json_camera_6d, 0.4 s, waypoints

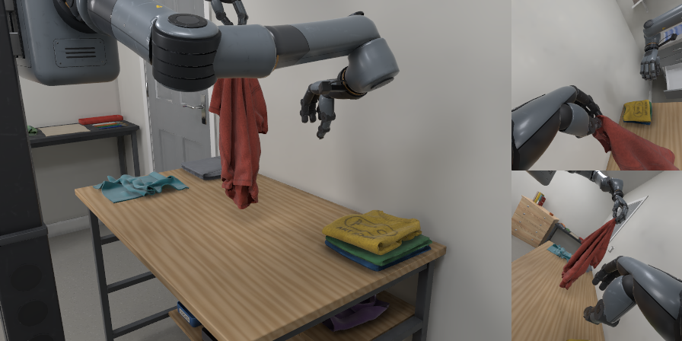R 132 -103 965, -15 76 63, -34 -63 69, 44, tips 17 17 124, 26 77 125, 6 77 124, -15 77 121. L -65 -390 1217, 23 94 23, -95 18 25, 0, tips 17 -52 121, 25 -66 123, 6 -61 126, -14 -59 121. Base. Camera 1335, -2 -96 -29
{"right": {"position": [0.132, -0.103, 0.965], "rotation": [-0.927, 0.114, -0.356, -0.344, -0.634, 0.692], "gripper": 0.044, "thumb": [0.017, 0.017, 0.124], "index": [0.026, 0.077, 0.125], "middle": [0.006, 0.077, 0.124], "ring": [-0.015, 0.077, 0.121]}, "left": {"position": [-0.065, -0.390, 1.217], "rotation": [-0.197, 0.277, -0.941, -0.952, 0.176, 0.251], "gripper": 0.000, "thumb": [0.017, -0.052, 0.121], "index": [0.025, -0.066, 0.123], "middle": [0.006, -0.061, 0.126], "ring": [-0.014, -0.059, 0.121]}, "base": [0.000, 0.000, 0.000]}

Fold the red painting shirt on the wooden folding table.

{"right": {"position": [0.132, -0.103, 0.965], "rotation": [-0.928, 0.115, -0.354, -0.343, -0.634, 0.693], "gripper": 0.043, "thumb": [0.017, 0.017, 0.124], "index": [0.026, 0.077, 0.125], "middle": [0.006, 0.078, 0.124], "ring": [-0.015, 0.078, 0.121]}, "left": {"position": [-0.056, -0.386, 1.214], "rotation": [-0.125, 0.277, -0.953, -0.992, -0.016, 0.125], "gripper": 0.000, "thumb": [0.023, -0.082, 0.100], "index": [0.024, -0.051, 0.118], "middle": [0.006, -0.044, 0.118], "ring": [-0.014, -0.060, 0.121]}, "base": [0.000, 0.000, 0.000]}
